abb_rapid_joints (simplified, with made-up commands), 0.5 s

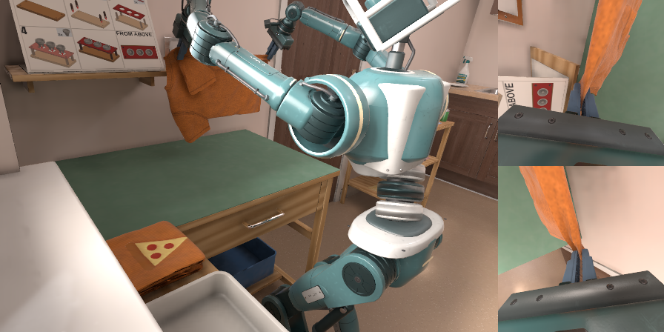R joints 118 23 -96 54 91 -79 -59, 678 -194 414, 57 1 -82, 82 0 57, 7. L joints 117 26 -95 53 89 -80 -62, 678 227 413, 57 1 -82, -82 1 -57, 4. Torso joints 351. Base. Camera -373 796 516, 69 -61 -39, -64 -77 7
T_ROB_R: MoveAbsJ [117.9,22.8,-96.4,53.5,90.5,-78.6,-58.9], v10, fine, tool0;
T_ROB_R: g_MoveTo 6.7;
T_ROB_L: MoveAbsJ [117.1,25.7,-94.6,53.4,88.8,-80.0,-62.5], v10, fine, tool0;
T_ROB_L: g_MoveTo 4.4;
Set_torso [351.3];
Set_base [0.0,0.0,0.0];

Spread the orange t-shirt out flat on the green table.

T_ROB_R: MoveAbsJ [117.8,24.2,-98.5,56.6,91.1,-76.6,-57.2], v30, fine, tool0;
T_ROB_R: g_MoveTo 7.4;
T_ROB_L: MoveAbsJ [116.9,27.6,-96.5,56.9,89.4,-77.8,-60.9], v30, fine, tool0;
T_ROB_L: g_MoveTo 4.1;
